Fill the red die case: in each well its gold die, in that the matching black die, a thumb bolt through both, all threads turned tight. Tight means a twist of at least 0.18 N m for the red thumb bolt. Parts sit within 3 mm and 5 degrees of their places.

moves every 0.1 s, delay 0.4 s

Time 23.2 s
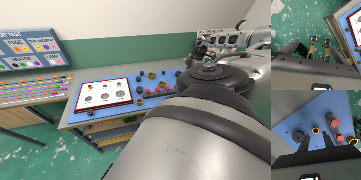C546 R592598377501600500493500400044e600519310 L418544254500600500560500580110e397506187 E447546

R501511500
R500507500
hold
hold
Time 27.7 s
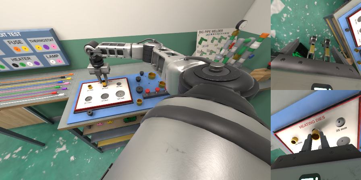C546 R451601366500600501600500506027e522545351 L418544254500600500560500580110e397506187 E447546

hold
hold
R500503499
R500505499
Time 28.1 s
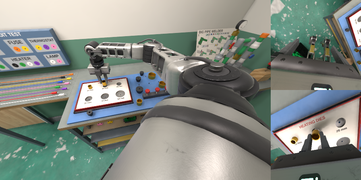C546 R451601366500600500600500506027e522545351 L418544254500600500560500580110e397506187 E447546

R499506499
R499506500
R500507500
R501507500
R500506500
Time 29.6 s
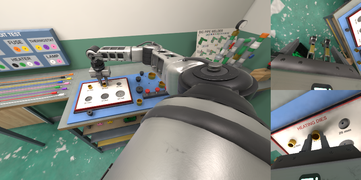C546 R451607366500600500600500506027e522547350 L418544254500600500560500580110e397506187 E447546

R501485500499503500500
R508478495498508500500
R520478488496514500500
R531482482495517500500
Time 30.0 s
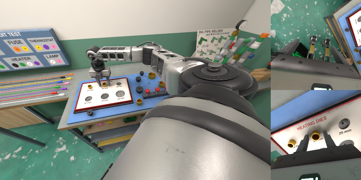C546 R451607366500600500600500506050e522547350 L418544254500600500560500580110e397506187 E447546

R539489478495518500500
R542494475495518501500
R543497474495518501500
R544498474495518501500
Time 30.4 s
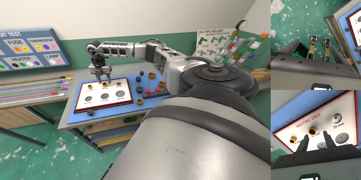C546 R457598362499600496600501490050e531544352 L418544254500600500560500580110e397506187 E447546

R544499474494517502500
R543499474494517502500
R543499474495518502500
R541499476496518503500
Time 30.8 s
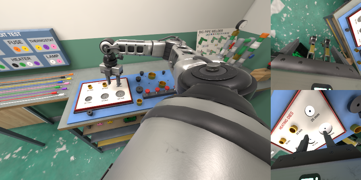C546 R475595351496599490593501464050e553541350 L418544254500600500560500580110e397506187 E447546

R537499478496518503500
R531499482496518503500
R524499486496517503500e529484473
R517499490496516503500
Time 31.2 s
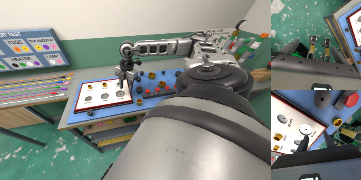C546 R492595341489598485582500443050e570535343 L418544254500600500560500580110e397506187 E447546

R510499493497513503500
R506500496498508502500
hold
R500500500500501500500
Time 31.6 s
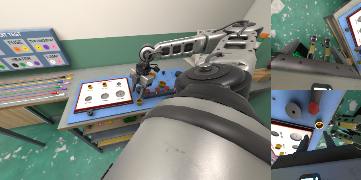C546 R507594333479597484561500421050e589525328 L418544254500600500560500580110e397506187 E447546

hold
hold
hold
R500509500
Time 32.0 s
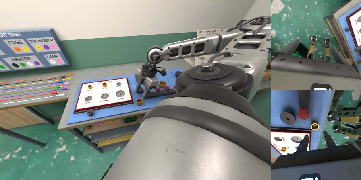C546 R504593329475595484552500415050e586522323 L413543253500600500561500579110e391505186 E447546

R499518500
R499522500
R500523500
R500521500
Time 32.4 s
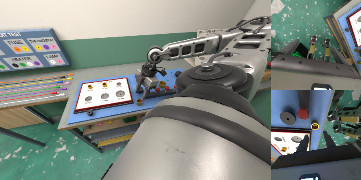C546 R504594329475596485552500415050e586522324 L413543253500600500561500579110e391505186 E447546

R500517500
R500511500
R500506500
hold
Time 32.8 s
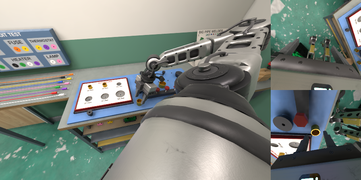C546 R504604329475596485552500415050e583523327 L413543253500600500561500579110e391505186 E447546

R500501500
hold
hold
R500500500500500500460
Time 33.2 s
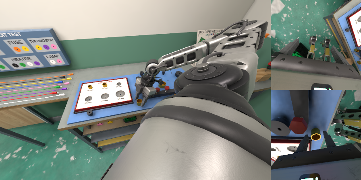C546 R504607329475596485552500415050e582524328 L413543253500600500561500579110e391505186 E447546

R500499500500500500460
R500499500500500500460
R500500500500500500490
R500499500500499500490
R500491500500498500490
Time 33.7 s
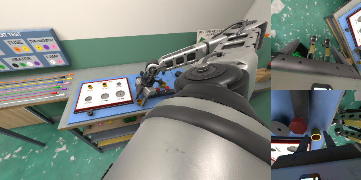C546 R504608329475596485552500415032e582524328 L413543253500600500561500579110e391505186 E447546

R498482502500495500500
R490479511500491500500
R482481521500487500500
R474486529500485500500
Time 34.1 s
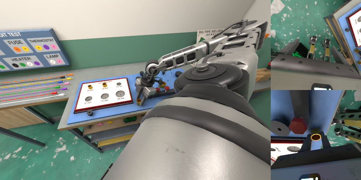C546 R504607329475596485552500415032e582524328 L413543253500600500561500579110e391505186 E447546

R470492533500485500500
R469497535500485500500
R469500536500485500500
R468500536500485500500
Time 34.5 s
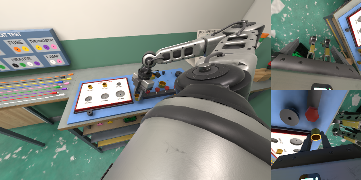C546 R500599334477596482563500422032e580526330 L413543253500600500561500579110e391505186 E447546

R469500535501485500500
R472502532501485500500e458510514
R476503529501486500500
R481504524501486500500
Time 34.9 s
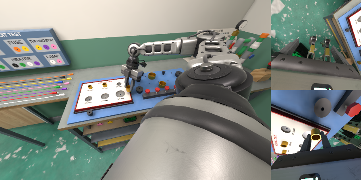C546 R487597349482595476579499439032e565535342 L413543253500600500561500579110e391505186 E447546

R486506518501486500500
R492506511501487500500
R496506505501490500500
R499504502500495500500
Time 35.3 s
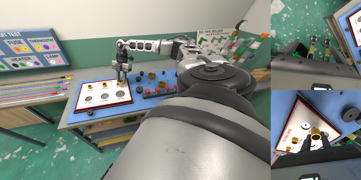C546 R475597364488595472591499459032e546540348 L413543253500600500561500579110e391505186 E447546

hold
R500500500
hold
hold
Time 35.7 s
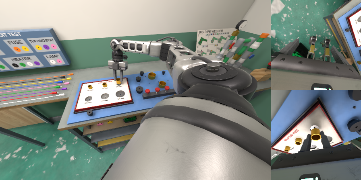C546 R470600369494596471597500478032e536542350 L413543253500600500561500579110e391505186 E447546

R499502500
R499505500
R500507500
R500507500
R500507500
R500507500
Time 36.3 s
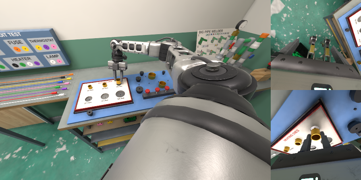C546 R470601369494596471597499478032e536543350 L413543253500600500561500579110e391505186 E447546

R501506500
R500504500
R500502500
hold
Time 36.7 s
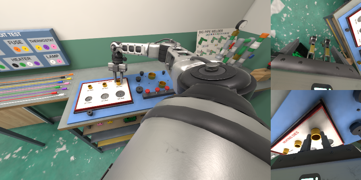C546 R470604369494596471597499478032e536544349 L413543253500600500561500579110e391505186 E447546

hold
R500501500500500501525
hold
R500500500500500500500
hold
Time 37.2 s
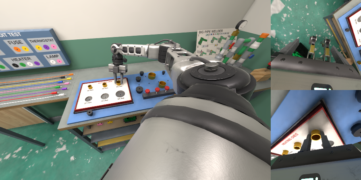C546 R470605369494596471597500478032e536544349 L413543253500600500561500579110e391505186 E447546

R500494500
R501485500501500500500
R510478497502500500500
R524477492503500499500
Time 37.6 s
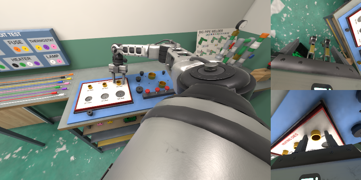C546 R470606369493595471597500478057e536544349 L413543253500600500561500579110e391505186 E447546

R537481488504500499500
R545488485504500499500
R550494483503500499500
R551496482503500499500
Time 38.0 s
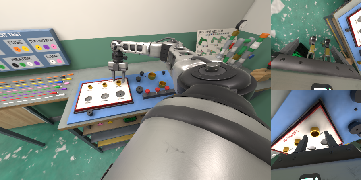C546 R473599368494596473597500478057e543541349 L413543253500600500561500579110e391505186 E447546

R551497482503500499500
R551498483503500499500
R551497483503500499500e542482468
R551497482503500499500e539481463
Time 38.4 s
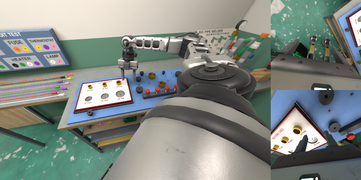C546 R493594361495598479597500478057e565534342 L413543253500600500561500579110e391505186 E447546

R550497482503500499500e535480460
R551497483504500499500e532480455
R551497483504500499500e529481451
R551497483503500499500e524482449
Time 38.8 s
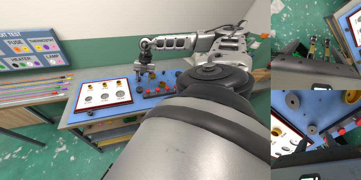C546 R516593353496599485597501478057e583525327 L413543253500600500561500579110e391505186 E447546

R549498484503500499500e519486449
R545500485504500498500e514489452
R537501488504500498500e509492460
R529503491503500499500
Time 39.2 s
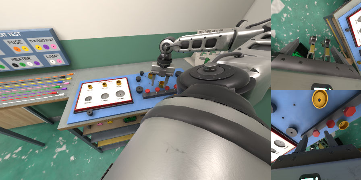C546 R542592347497600491598501478057e601518307 L418544254500600500560500580110e397506187 E447546

R520505494503500499500
R512506497503500499500
R505505499
hold
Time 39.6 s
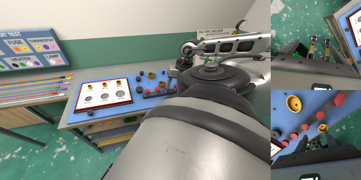C546 R560593341499600497598500478057e605514289 L418544254500600500560500580110e397506187 E447546

R500500500
hold
hold
hold
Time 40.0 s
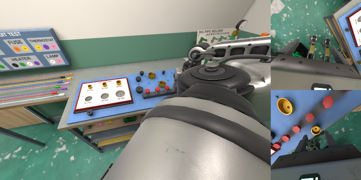C546 R565595339500600500598500478057e605514286 L418544254500600500560500580110e397506187 E447546

R500508499
R499517498
R499521498
R500522499
R500520500e501508508
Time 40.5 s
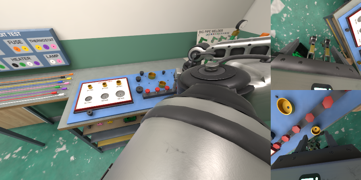C546 R565596339500600500598500478057e605514286 L418544254500600500560500580110e397506187 E447546

R500516500
R500510500
R500506500
R500503500
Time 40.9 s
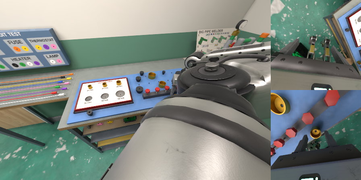C546 R565604339500600500598500478057e605515289 L418544254500600500560500580110e397506187 E447546

hold
hold
R500500500500500500460
R500500500500500500460
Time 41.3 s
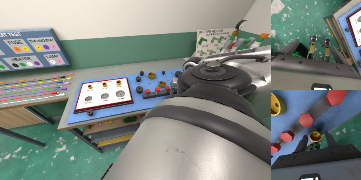C546 R565609339500600500598500478057e606517292 L418544254500600500560500580110e397506187 E447546

R500500500500500500460
hold
R500498500
R500489500
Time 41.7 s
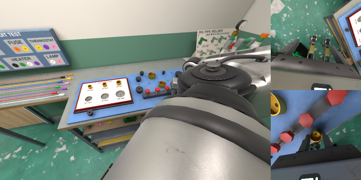C546 R565609339500600500598500478039e606517292 L418544254500600500560500580110e397506187 E447546

R499479500
R496468500500498500500e500492488
R491462501500495500500e500494490
R477465502500494500500e498496505
R462473503500494500500e496500523
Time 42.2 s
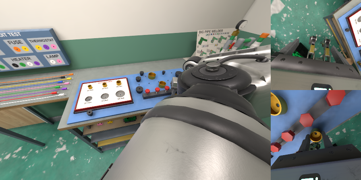C546 R565605339500600500598500478039e605516289 L418544254500600500560500580110e397506187 E447546

R452485503500494500500e492504539
R448496503500494500500e487508550
R447503503500495500500e481513556
R447505503500495501500e477518555
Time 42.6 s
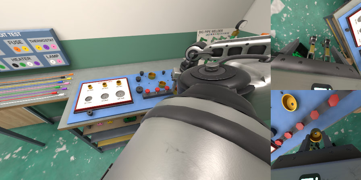C546 R557590339500600500599500485039e605514292 L418544254500600500560500580110e397506187 E447546

R447505502500494501500
R447505502500494500500
R447505501500494500500
R447505501500494501500
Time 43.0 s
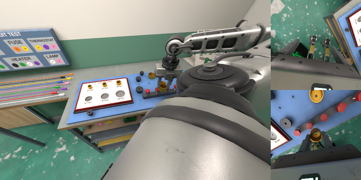C546 R538588341501600500600499492039e600517309 L418544254500600500560500580110e397506187 E447546

R447504500500494501500
R447504499501494500500
R447505499501494500500
R447505498500494501500
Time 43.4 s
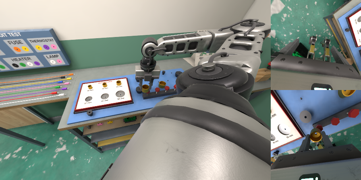C546 R507590340501600500600499502039e575529335 L413543253500600500561500579110e391505186 E447546

R447505498500494501500
R447505497500494500500
R447505496500494500500e447509506
R447504496501494501500e447508501
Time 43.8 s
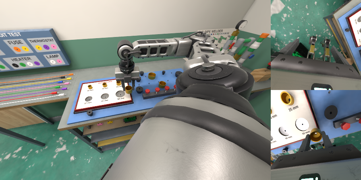C546 R487592340501600500600499510039e558537345 L413543253500600500561500579110e391505186 E447546

R447504496501494501500e448507497
R448505496500494501500
R452505496500494501500
R459506496500494500500
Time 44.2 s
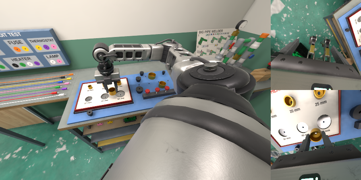C546 R463594339501600500598499519039e534544350 L413543253500600500561500579110e391505186 E447546

R467507497500494500500
R475508498500495501500
R485508499500496501500
R493507500500496501500
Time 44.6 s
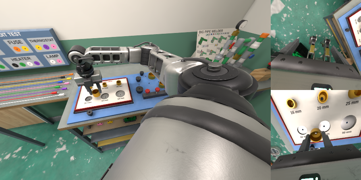C546 R443597339500600500596500529039e512548348 L418544254500600500560500580110e397506187 E447546

R498504500
hold
hold
R500500500
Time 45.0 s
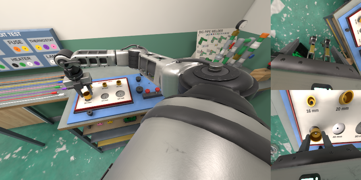C546 R434600338500600500594500535039e505549345 L418544254500600500560500580110e397506187 E447546

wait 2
R500502500
R500505500
R500507500
R499506500
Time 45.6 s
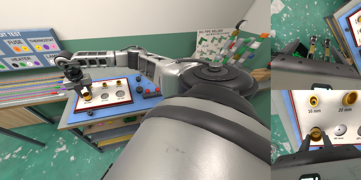C546 R433601338500600500593500537039e505549345 L418544254500600500560500580110e397506187 E447546

R500506500
R500506500
R500506500
R500505500
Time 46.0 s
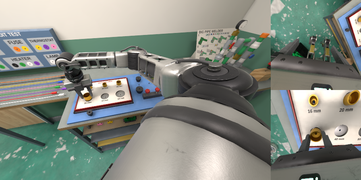C546 R433604338500600500593500537039e505550345 L418544254500600500560500580110e397506187 E447546

hold
hold
R500501500500500500526
hold
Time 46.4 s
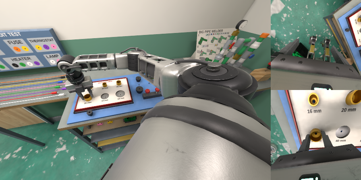C546 R433606338500600500593500537039e505551344 L418544254500600500560500580110e397506187 E447546

hold
hold
R500498500
R501489500
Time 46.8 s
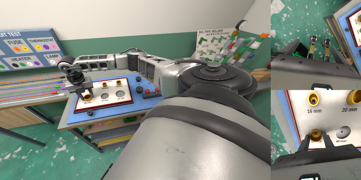C546 R433607338500600500593500537065e505551344 L418544254500600500560500580110e397506187 E447546

R504480501500501500500
R517477505500503500500
R532480509500504500500
R544487513500504499500
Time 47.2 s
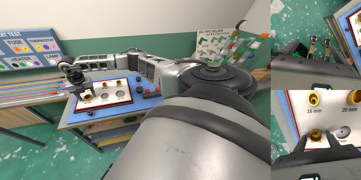C546 R433605338500600500593500537065e505550345 L418544254500600500560500580110e397506187 E447546

R549493514500504499500
R552498514500504500500
R553499514500504500500
R553499514499504499500
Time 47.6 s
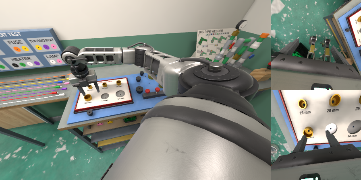C546 R443597341499600500594500533065e512548348 L418544254500600500560500580110e397506187 E447546

R552499515499504499500
R552500515500504500500
R552500514500504500500
R552499514500503499500
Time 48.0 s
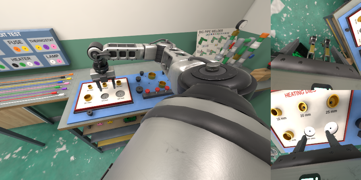C546 R469596348500600500596500526065e541544351 L418544254500600500560500580110e397506187 E447546

R552499515500503499500
R552500515500504500500
R552500514500504500500
R552499514500504500500
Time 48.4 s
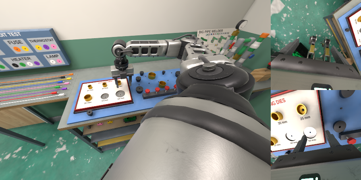C546 R492595354500600500598500521065e564538346 L418544254500600500560500580110e397506187 E447546

R553499515500504499500
R553499515500504499500
R551500514500504500500e523486473
R547499513500504500500
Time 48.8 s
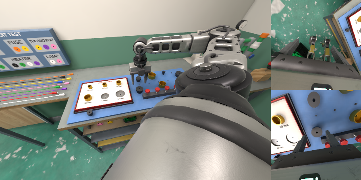C546 R515595360499600500599500515065e582528335 L418544254500600500560500580110e397506187 E447546

R542499512500504500500
R535500509500504499500
R527500507500504499500
R518500505500504500500
